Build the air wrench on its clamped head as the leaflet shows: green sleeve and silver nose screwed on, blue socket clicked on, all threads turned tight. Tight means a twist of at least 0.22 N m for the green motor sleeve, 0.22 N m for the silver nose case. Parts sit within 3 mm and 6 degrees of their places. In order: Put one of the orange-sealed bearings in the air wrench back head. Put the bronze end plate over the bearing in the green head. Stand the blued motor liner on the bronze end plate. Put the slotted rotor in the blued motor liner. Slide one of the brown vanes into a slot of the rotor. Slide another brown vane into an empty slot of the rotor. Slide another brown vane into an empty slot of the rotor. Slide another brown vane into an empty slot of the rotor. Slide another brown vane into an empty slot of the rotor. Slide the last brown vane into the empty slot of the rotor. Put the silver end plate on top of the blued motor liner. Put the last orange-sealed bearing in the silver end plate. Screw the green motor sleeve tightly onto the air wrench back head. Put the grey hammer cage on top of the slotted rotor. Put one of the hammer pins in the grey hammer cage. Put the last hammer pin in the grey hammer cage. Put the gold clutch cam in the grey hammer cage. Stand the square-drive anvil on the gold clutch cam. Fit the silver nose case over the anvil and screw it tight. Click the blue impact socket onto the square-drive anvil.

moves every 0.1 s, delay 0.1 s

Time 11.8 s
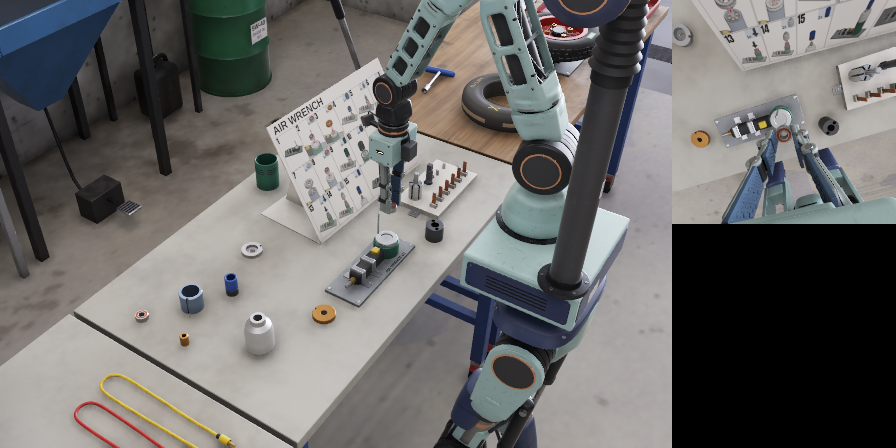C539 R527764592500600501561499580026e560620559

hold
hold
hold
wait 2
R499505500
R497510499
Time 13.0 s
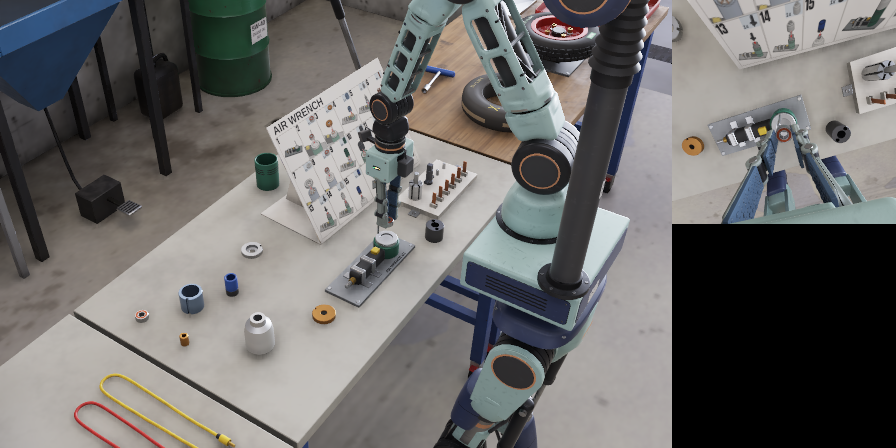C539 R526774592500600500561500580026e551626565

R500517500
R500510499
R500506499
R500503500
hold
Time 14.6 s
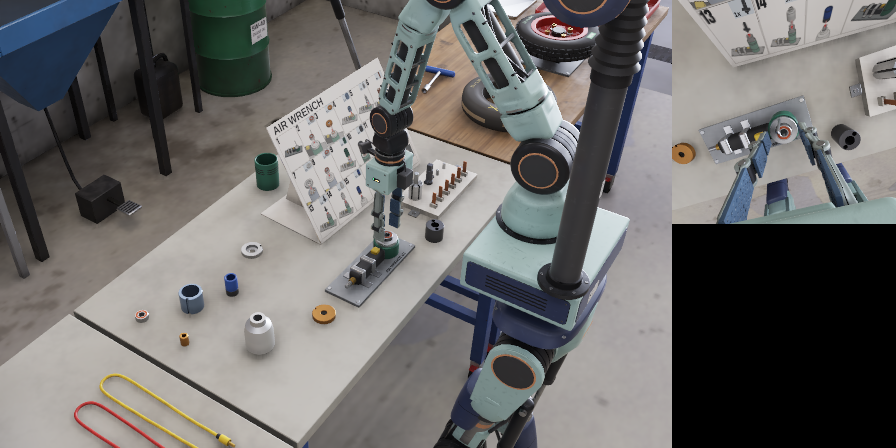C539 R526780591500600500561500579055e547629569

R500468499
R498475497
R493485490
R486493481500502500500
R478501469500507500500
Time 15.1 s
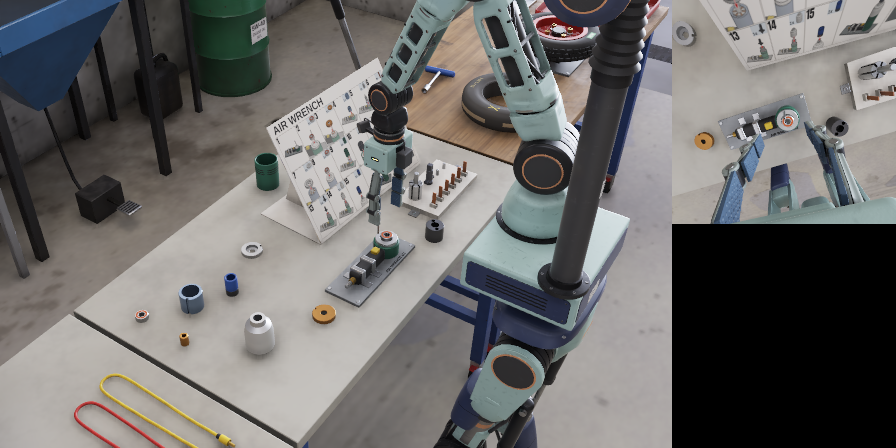C539 R524767589500600500562500579072e557621559

R472506461500511500500
R468510456500515500500
R467512455499518500500
R468514455499520500500
R468516455500521501500
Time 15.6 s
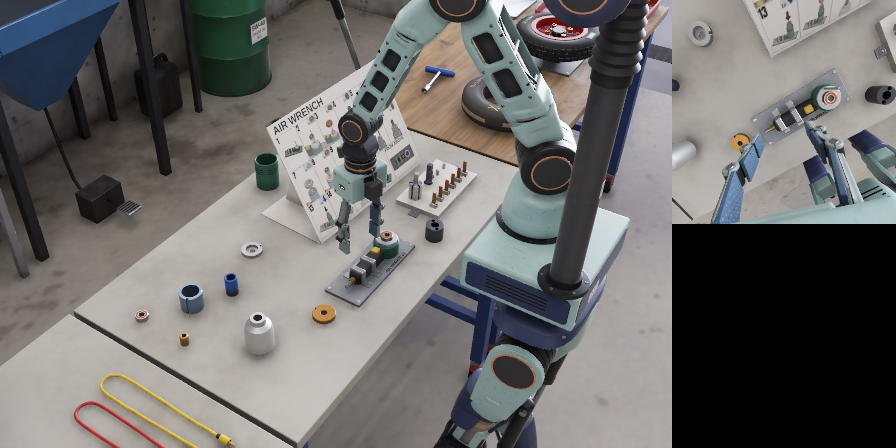C539 R508771567500600501580499560072e548624547

R469519456500519501500
R471521459499517501500
R475525465499513501500
R480527473499508501500
R488523485500504501500
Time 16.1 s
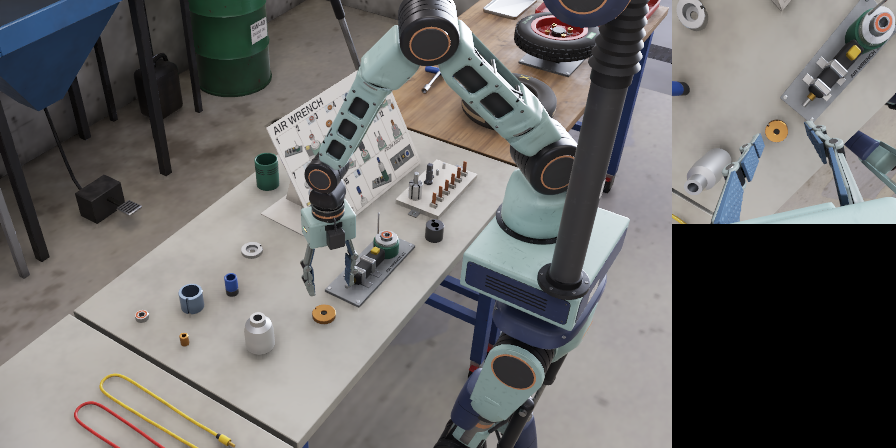C539 R493783545500600501594499533072e534635531

R495517495
R499508499499500501500
R500502500
hold
hold
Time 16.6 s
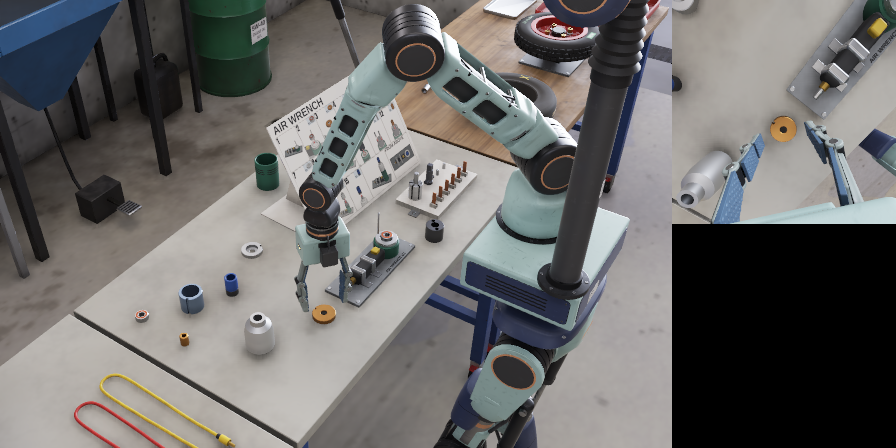C539 R491789542500600500595500531072e528641530

hold
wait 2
R499504500
R499509499
R499514499
R499516499
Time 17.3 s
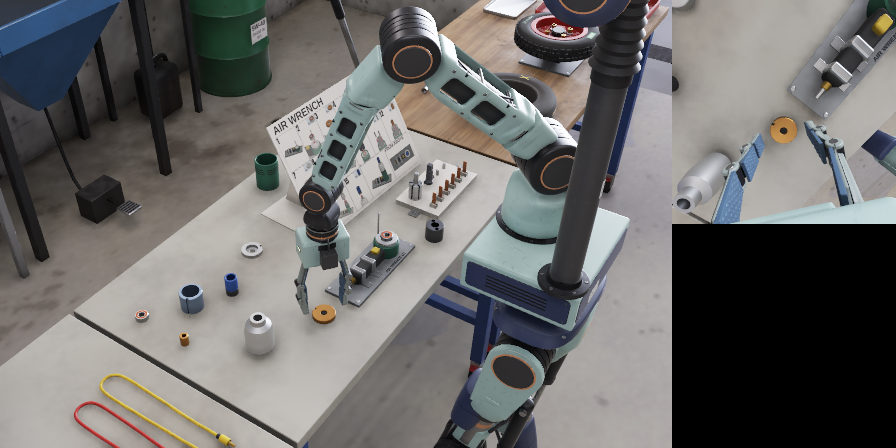C539 R490792542500600500595500531072e527642530

R500513500
R501508500
R500504500
hold
hold
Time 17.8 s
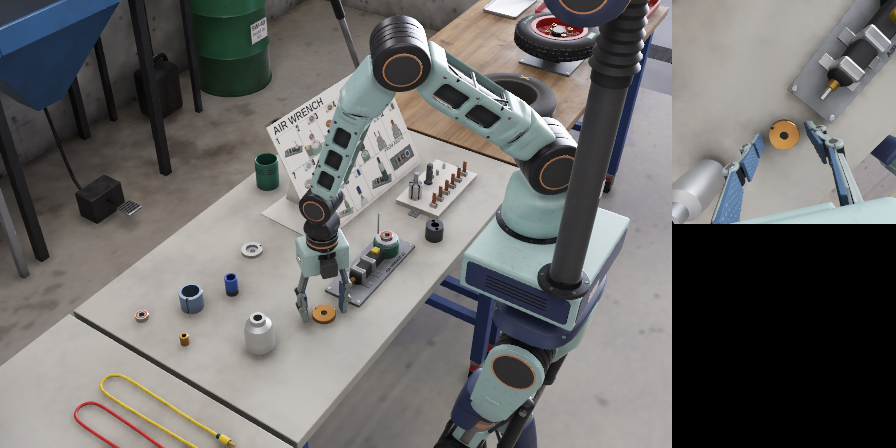C539 R490797542499600500595500531072e523646531

hold
R500500500500500500460
R500500500500500500460
R500500500500500500460
R500500500500500500460
R500500500500500500460
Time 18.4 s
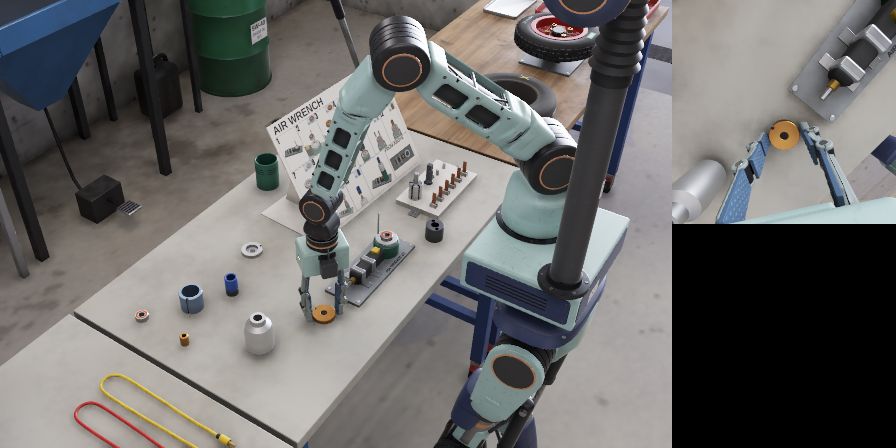C539 R490797542499600500595500531049e523646531

R500500500500500500490
R500500500500500500490
R500500500500500500490
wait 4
R501493500
R502486502
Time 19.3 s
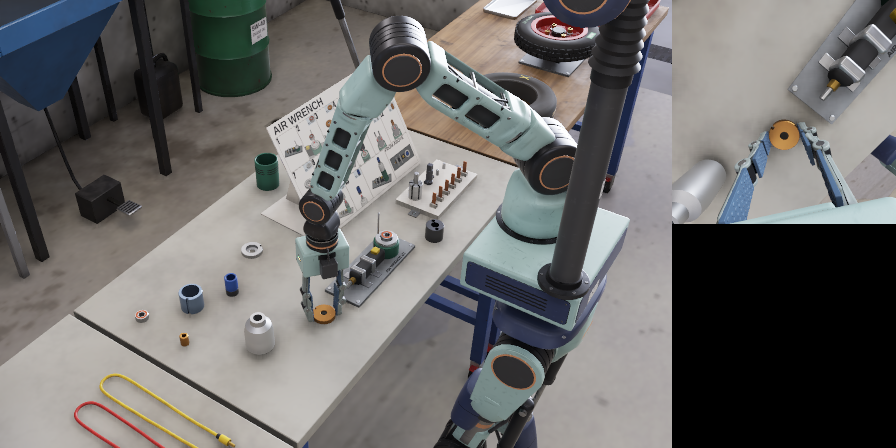C539 R490796542499600500595500531048e523646531

R506476508
R511470516
R519468527
R525470535500501500500
R528473540
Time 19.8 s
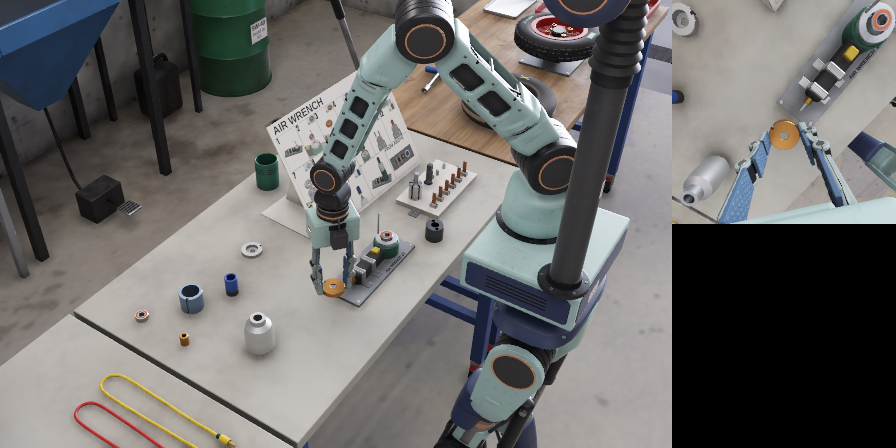C539 R497782551499600500595501531048e533635534

R530475541500501499500
R531478543
R531480543
R531482544500501499500
R530483543
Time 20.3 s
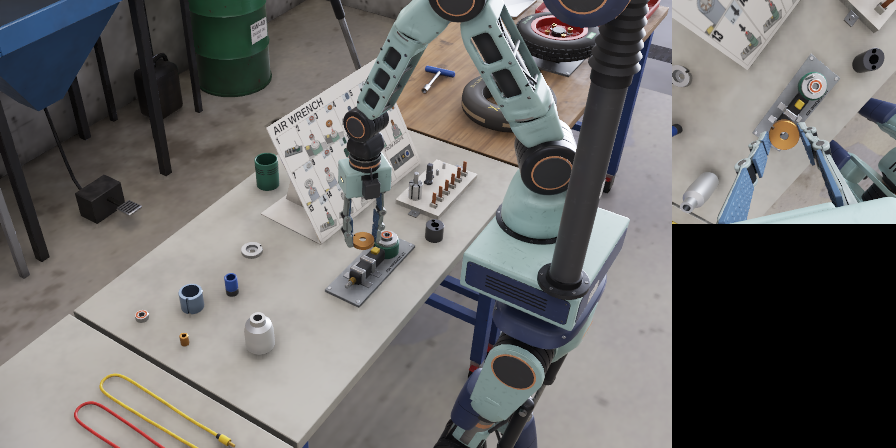C539 R513770574499600500595501530048e548624547

R527487539
R524492532
R516499521
R508503511
R502503505
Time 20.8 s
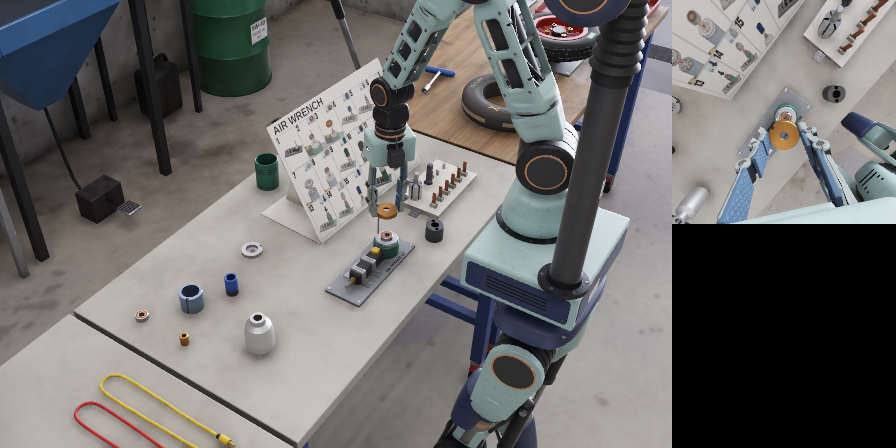C539 R525765591499600499596501529048e557621555

hold
R500500500
hold
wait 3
R501502501
R501505501
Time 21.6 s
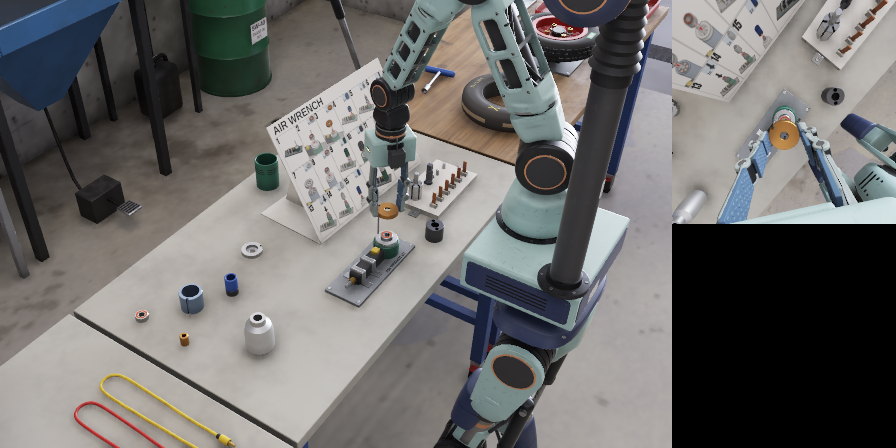C539 R526766591500600500596500529048e556621556

R501507501
R500506501501500500500
R500505500
R500504499
R500503500
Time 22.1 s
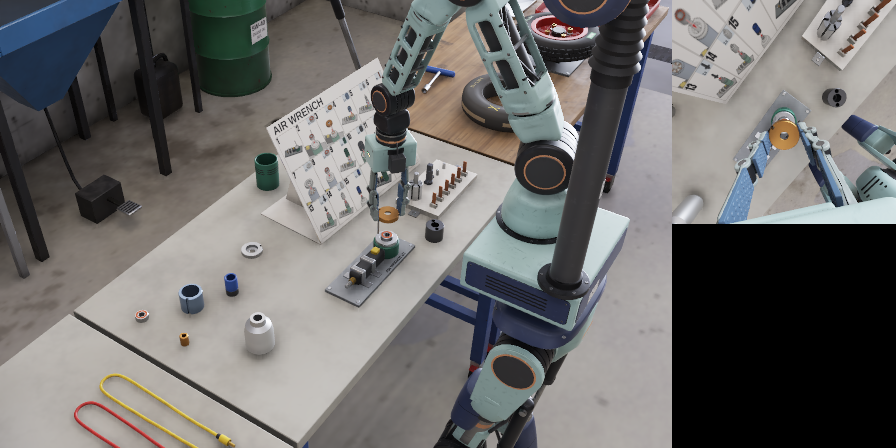C539 R526769592500600501596500529048e553623557

hold
hold
hold
R500505500
R500511500
R500516500
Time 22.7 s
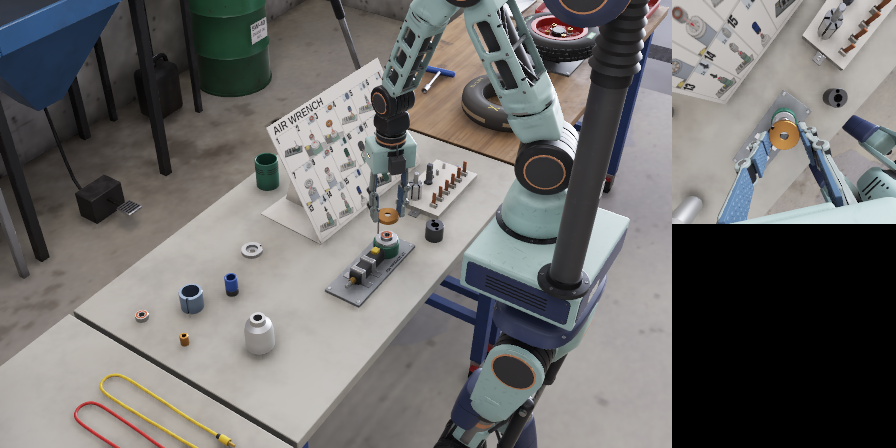C539 R526771592500600501596500529048e552623558

R500519500
R500520500
R500518500
R500513500
R500509500
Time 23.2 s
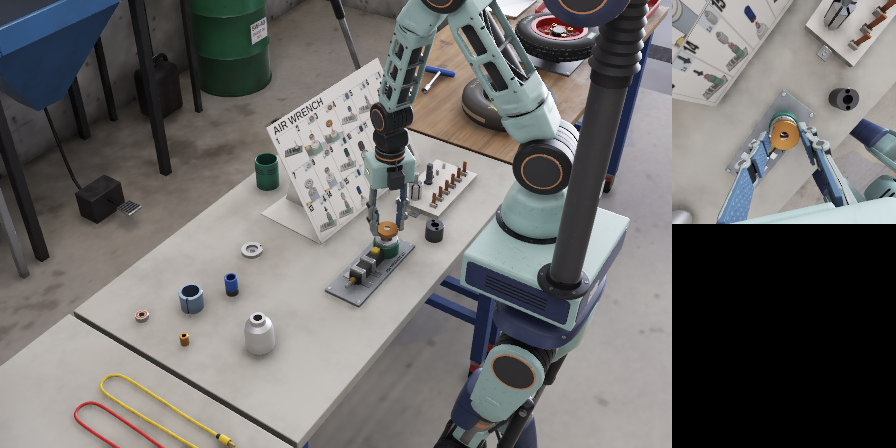C539 R526781592500600501596500529048e545629565

R500506500
R500505500
hold
hold
R500501500500500500512
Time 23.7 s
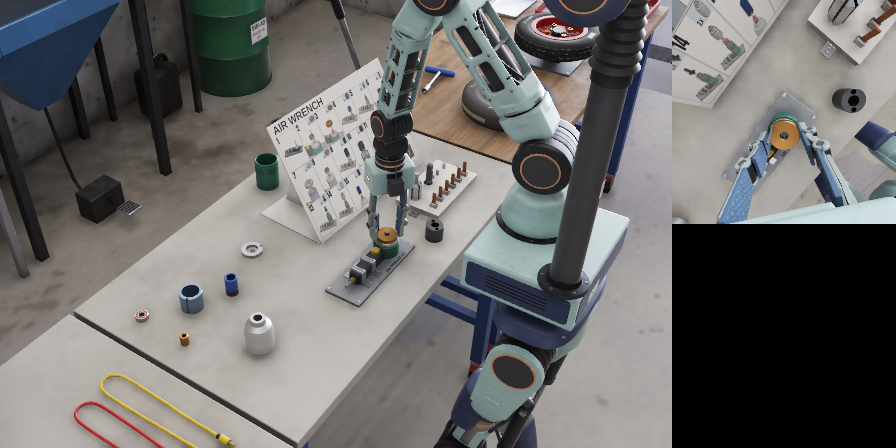C539 R526784592500600501596500529048e543631568

hold
hold
hold
hold
hold
R500494500500500500511
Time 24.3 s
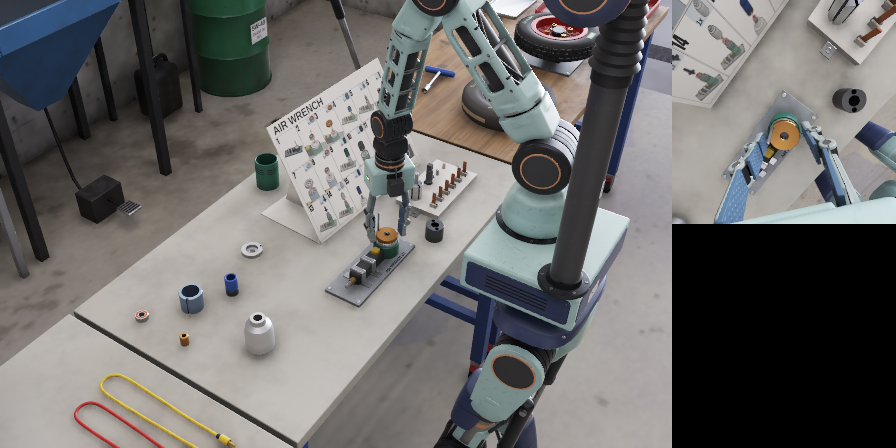C539 R526784592500600501596500529061e543631568

R501485500
R501473499e514484478
R500466500e520481473
R499470499e520484478
R497477499e515489485
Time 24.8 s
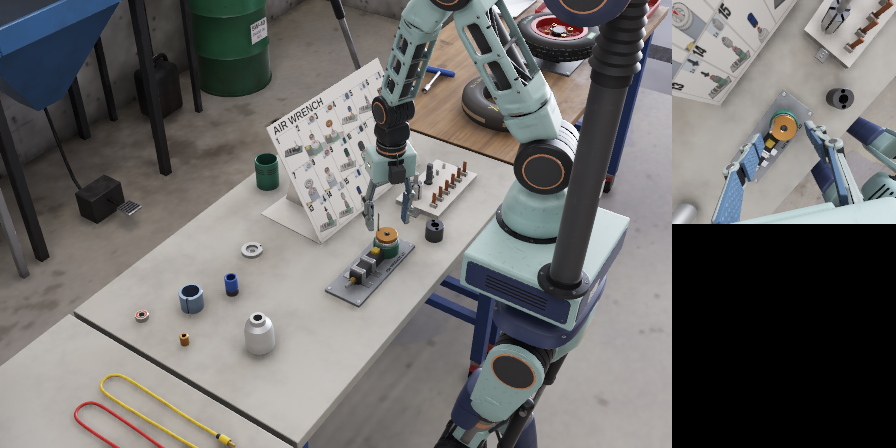C539 R526774592499600501596501529072e550625560

R488485496e505495488
R477489492e497500488
R464494486e488504486
R453497482500499500500e481508486
R449499480e477511486
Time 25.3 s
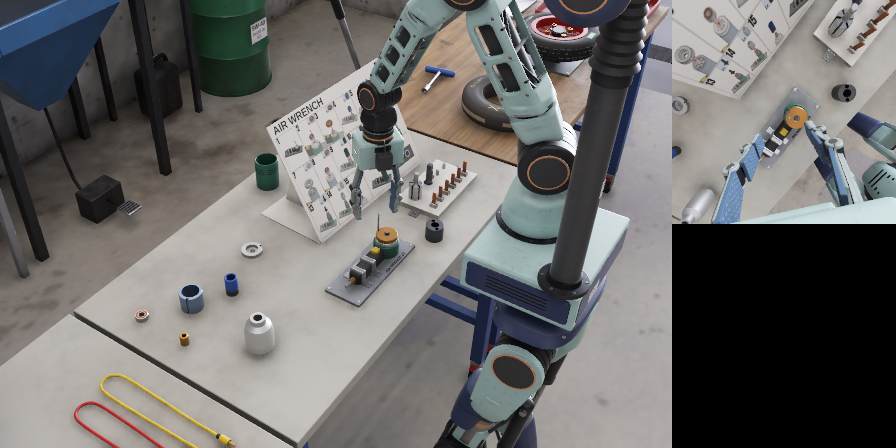C539 R516766588499600501596500529072e551623552

R448500479500498500500
R447501479
R447502479500498501500
R447503479
R447504479499498501500
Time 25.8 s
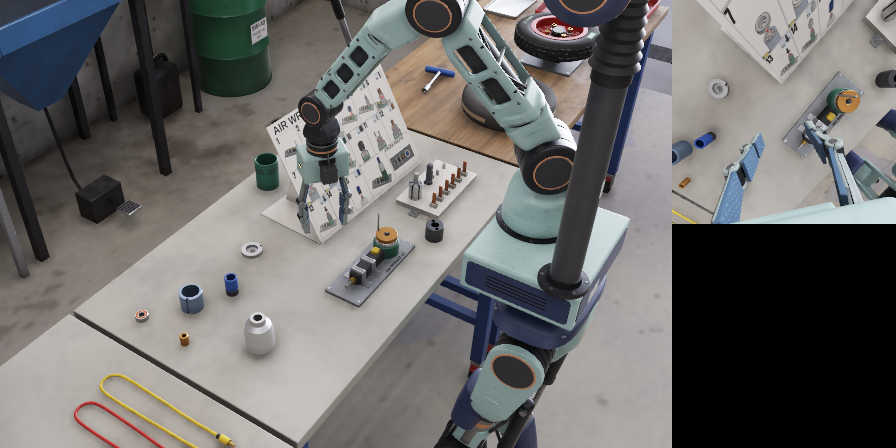C539 R488766577500600501595499532072e538631545

R447504479499498501500
R447504479500498501500
R448505479500498501500
R447505479500498501500
R447506480500498501500
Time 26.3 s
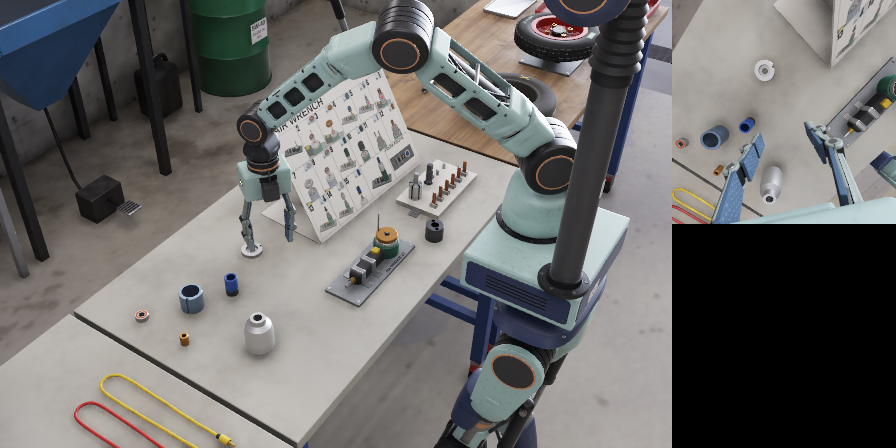C539 R459768565501600501594499535072e524644539

R448508480500498501500
R448510480
R448513481500499502500
R454516484
R463519487
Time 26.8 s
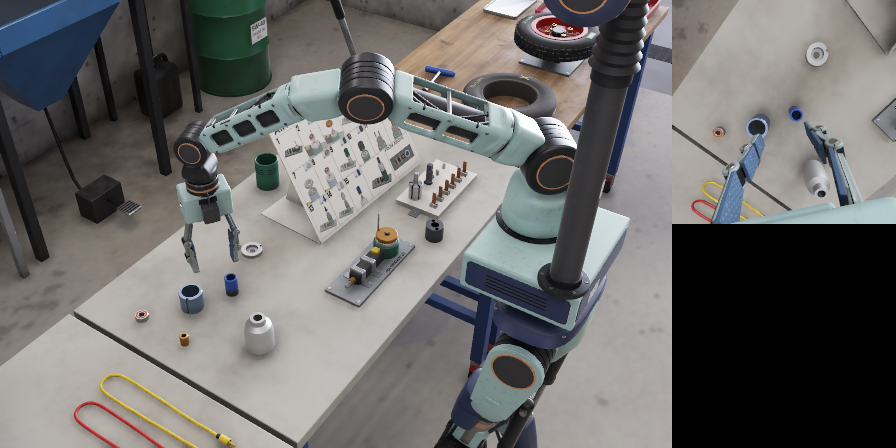C539 R431773554501600501593499538072e510667537

R477518492
R489515496499499501500
R496507500
hold
hold
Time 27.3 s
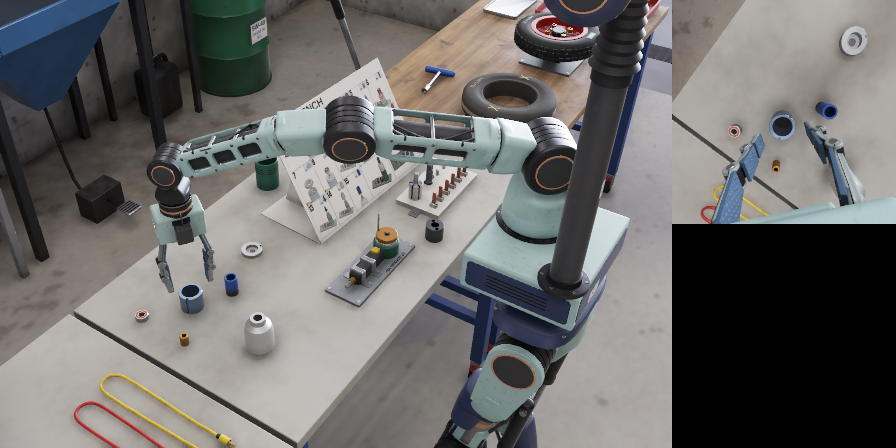C539 R420781550500600500592500539072e504686539

R500500500
hold
hold
hold
R500503500500498500500
R499507501500496500500
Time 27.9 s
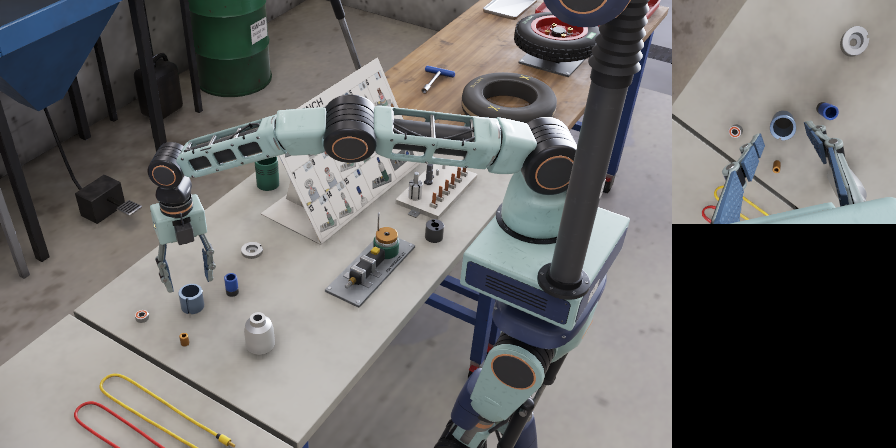C539 R420781550500600500592500539072e504685539

R499511501500494500500
R499514501500493500500
R499516500
R499516500
R500513500
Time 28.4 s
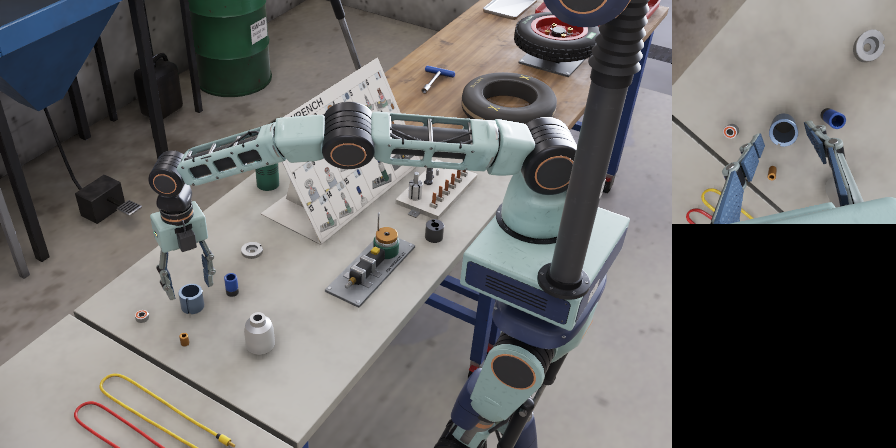C539 R420786550500600500588500547072e503690540

R500508500
R500504500
hold
hold
hold
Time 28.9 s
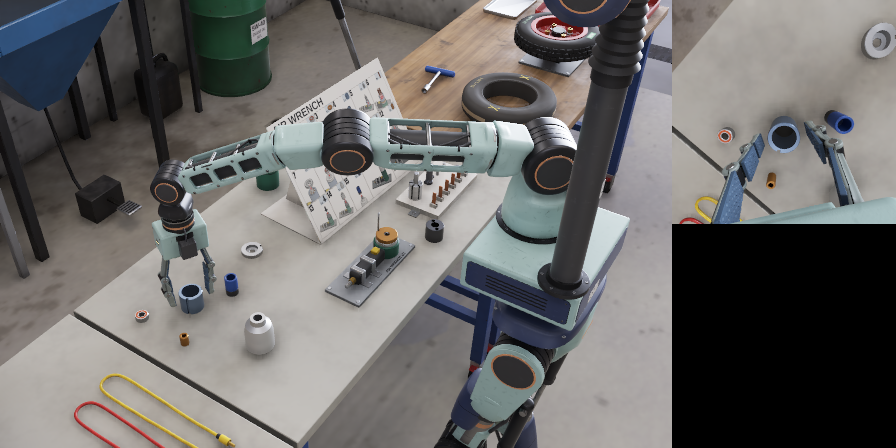C539 R420791550500600500588500547072e503693540

R500500500500499500460
R500500500500499500460
R500500500500500500460
R500500500500500500460
R500500500500500500460
R500500500500500500490
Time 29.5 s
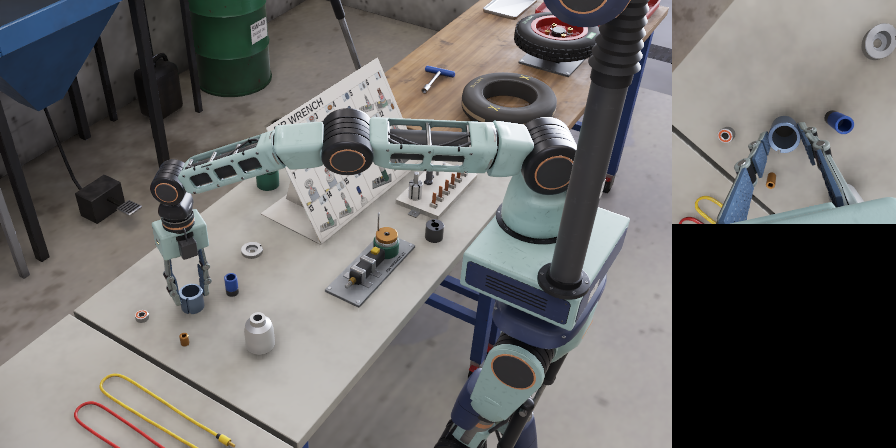C539 R420791550500600500588500548049e503693540

R500500500500500500490
R500500500500500500490
hold
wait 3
R501493500
R503486501500501501500
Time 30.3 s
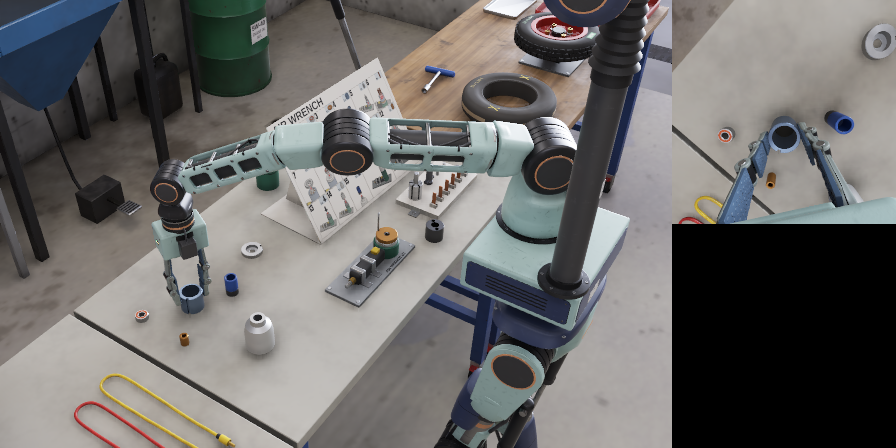C539 R420791550500600500588500548049e503693540

R510475504500503501500
R521468508500505500500
R533466513500511499500
R543469516500517499500e522443491
R548473518500523499500
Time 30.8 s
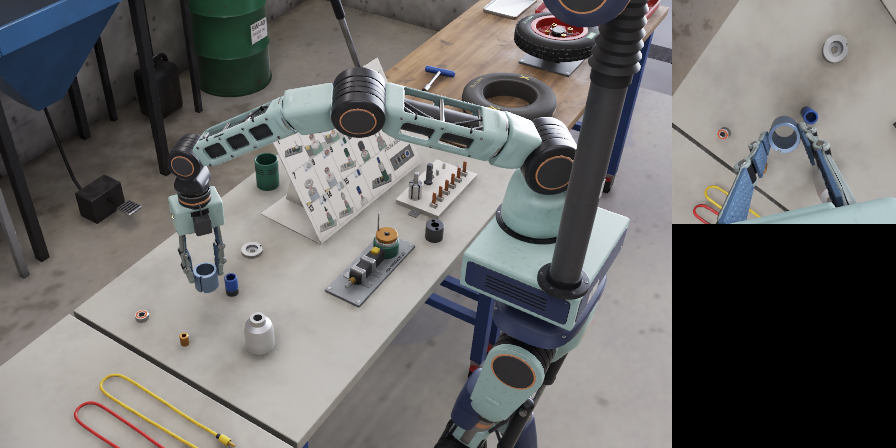C539 R431777555499600500593501536049e508672538

R550475519500528499500
R551479520500533499500
R551481520500536498500
R552483520499538498500
R551485520499539499500
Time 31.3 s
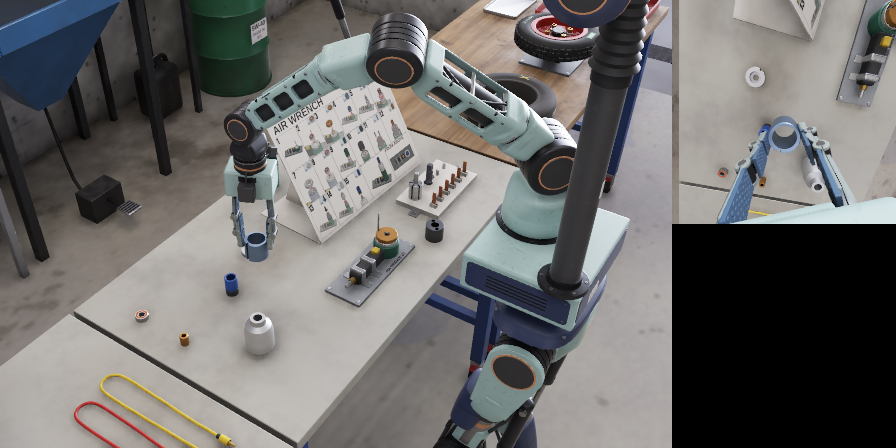C539 R458765565498600500598502479049e523646535

R553487521500541499500
R552488520500540498500
R552490520500539498500
R552491521500538499500e520484496
R552493521500534499500
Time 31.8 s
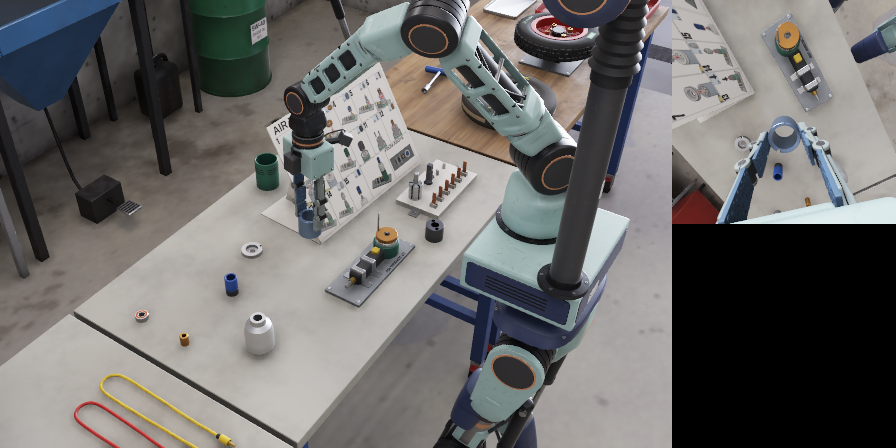C539 R486759576499600500557501418049e537632533

R552494521500531499500
R553496521500527498500
R553498521500522498500
R548501519500516499500
R542504517500510499500
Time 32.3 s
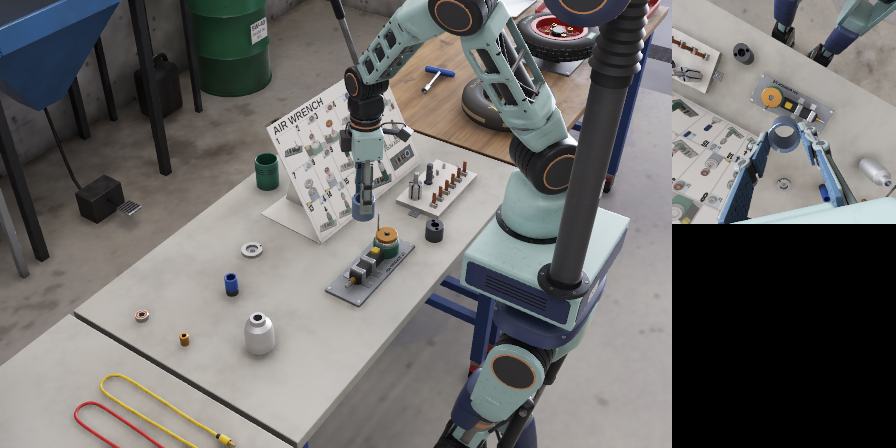C539 R515757587499600500510500400049e548624536

R529506512500505499500
R516506507
R506504504
hold
R500499500
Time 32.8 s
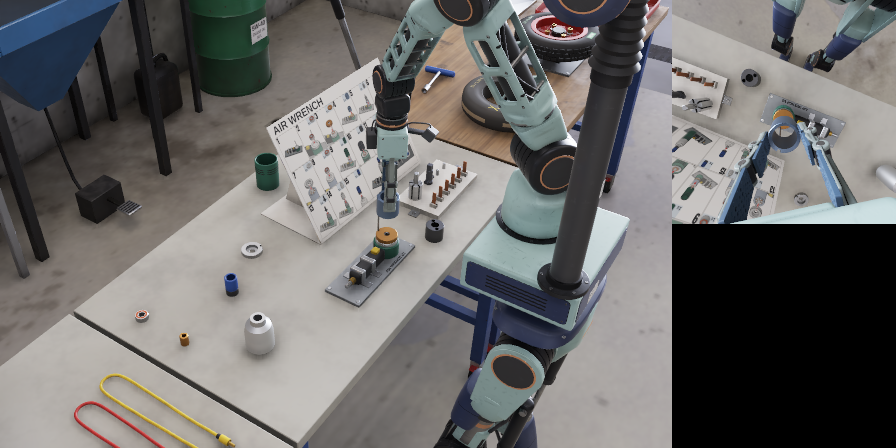C539 R526760592500600499503499400049e550623541

hold
hold
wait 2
R500503500
R500506500
R501507500
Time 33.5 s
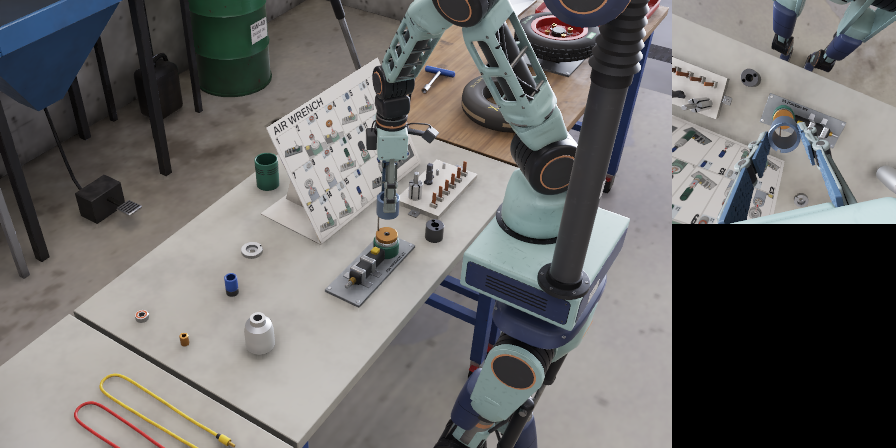C539 R526761591500600499503499400049e550623541

R501506500
R500506500
R500504500501500500500
R500502500
hold
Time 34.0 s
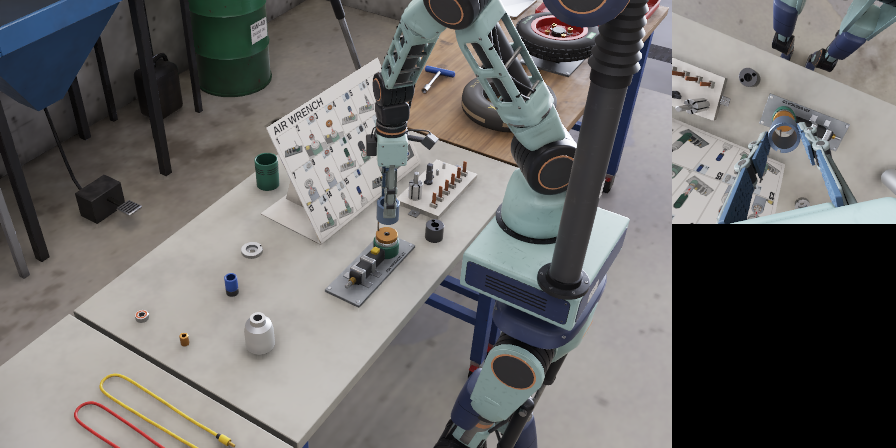C539 R526764592500600500503500400049e547625542

hold
hold
R500504500
R500509500
R500515500
R500518500
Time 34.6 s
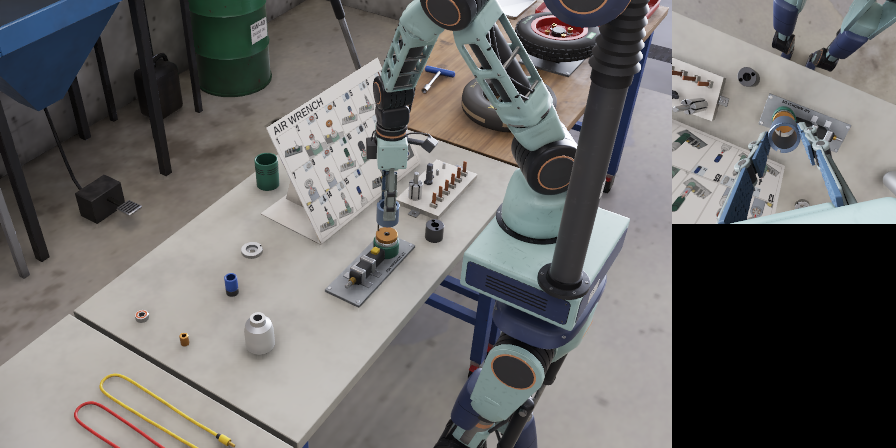C539 R526767591500600500503500400049e545626543

R500518500
R500515500
R501511500
R500506500
R500502500
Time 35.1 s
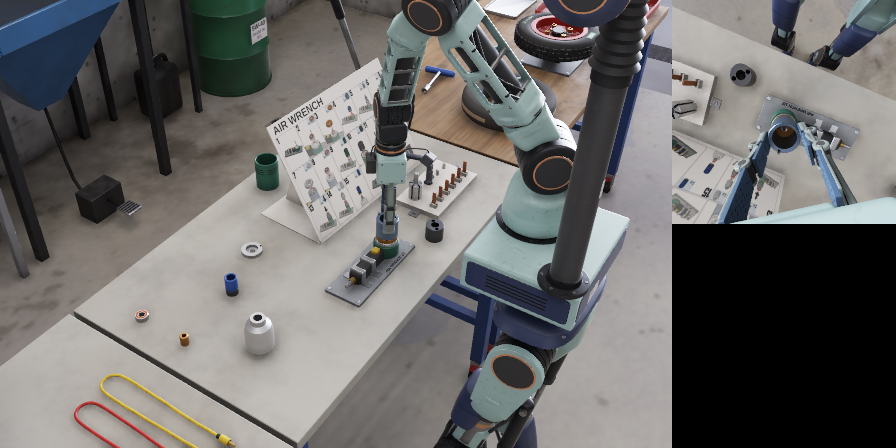C539 R526775591500600500503500400049e539630548

hold
hold
R500503500500500500512
hold
hold
hold
